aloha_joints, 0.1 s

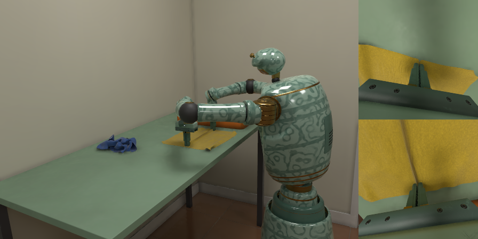R joints 107 33 -95 98 124 -104 8, 536 -139 13, 0 -1 -100, 100 0 0, 2. L joints 109 38 -97 100 124 -102 4, 535 174 13, 0 0 -100, 100 1 0, 2. Torso joints 205. Base. Camera -299 1547 548, 52 -82 -24, -85 -53 -5
[1.896, 0.667, -1.698, 1.742, 2.170, -1.784, 0.065, 0.01, 1.872, 0.568, -1.666, 1.709, 2.165, -1.822, 0.138, 0.02, 0.205, 0.000, 0.000, 0.000]

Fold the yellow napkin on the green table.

[1.892, 0.667, -1.699, 1.739, 2.169, -1.783, 0.061, 0.00, 1.868, 0.565, -1.667, 1.703, 2.162, -1.822, 0.136, 0.01, 0.204, 0.000, 0.000, 0.000]
